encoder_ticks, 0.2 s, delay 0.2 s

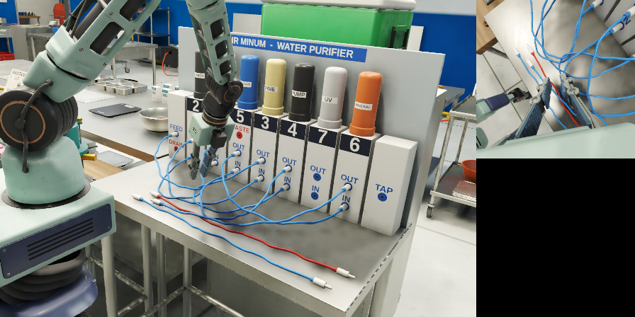R joints 53 36 45 123 0 28 -85, 455 5 128, 14 39 -91, 94 -34 0, 22. Torso joints 440. Base. Camera -316 -682 563, 76 55 -36, 60 -80 5
2652,2454,2562,3448,2046,2361,1084,22,440,0,0,2048

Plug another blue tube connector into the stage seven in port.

2543,2503,2563,3480,1979,2336,1053,22,440,0,0,2048
